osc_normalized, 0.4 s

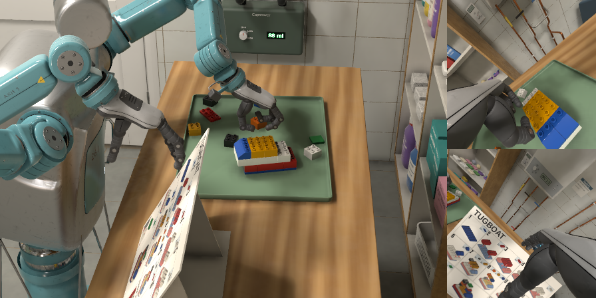R 370 -392 320, 0 0 -100, 100 0 0, 96, tips 15 -12 123, 21 106 124, 4 106 125. L 547 91 86, 3 0 -100, -99 -12 -3, 13, tips 17 -27 107, 17 -67 108, 7 -44 74. Base. Camera 620 -1457 1036, -9 84 -54, 100 10 -1

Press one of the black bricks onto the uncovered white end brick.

[0.000, 0.000, 0.000, 0.000, 0.000, 0.000, -1.00, 0.000, 0.000, 0.000, 0.000, 0.000, 0.000, 0.000, 0.000, 0.000, -0.339, 0.301, -0.134, -0.002, 0.032, -0.310, 0.70, 0.000, 0.000, 0.000, 0.000, 0.000, 0.000, 0.000, 0.000, 0.000, 0.000, 0.000, 0.000]
